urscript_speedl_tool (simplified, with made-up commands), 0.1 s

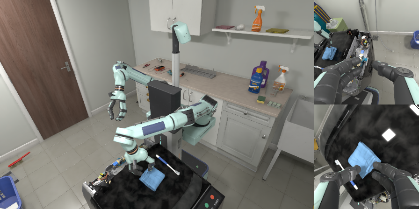R -115 804 613, 22 97 10, -97 22 0, 31, tips 0 -27 176, 15 26 178, -15 26 178. L -317 680 937, -17 79 -60, -88 15 44, 30, tips 0 27 176, 15 -25 178, -15 -26 178. Camera 1869, -3 54 84, 100 6 0

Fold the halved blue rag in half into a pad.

right: speedl(in_tool([0.017, 0.005, 0.014, -0.37, 0.17, 0.31]), a=5)
right: rq_move(203)
right: set_thumb([0.000, 0.000, 0.000])
right: set_index([0.000, 0.000, 0.000])
right: set_middle([0.000, 0.000, 0.000])
left: speedl(in_tool([0.000, -0.001, 0.000, 0.00, 0.00, 0.00]), a=5)
left: rq_move(204)
left: set_thumb([0.000, 0.000, 0.000])
left: set_index([0.000, 0.000, 0.000])
left: set_middle([0.000, 0.000, 0.000])
